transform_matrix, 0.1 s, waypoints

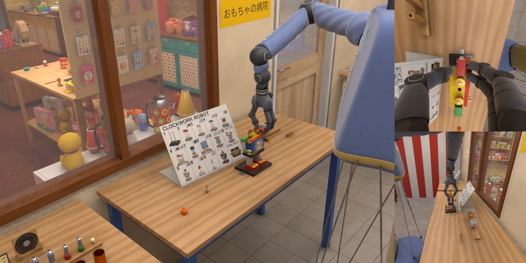R 562 -298 201, 1 -6 -100, -95 32 -3, 31, tips 0 -27 176, 15 27 178, -15 26 178. Base. Camera 20 1373 1000, 43 -80 -42, -89 -46 -5
matrix: -0.320 -0.947 0.009 0.562 -0.946 0.319 -0.056 -0.298 0.050 -0.027 -0.998 0.201; gripper: 0.031; thumb: 0.000 -0.027 0.176; index: 0.015 0.027 0.178; middle: -0.015 0.026 0.178
base: 0.000 0.000 0.000

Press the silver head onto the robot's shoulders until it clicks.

matrix: -0.320 -0.947 0.010 0.562 -0.946 0.319 -0.056 -0.298 0.050 -0.027 -0.998 0.221; gripper: 0.056; thumb: 0.000 -0.042 0.177; index: 0.015 0.041 0.178; middle: -0.015 0.040 0.178
base: 0.000 0.000 -0.001
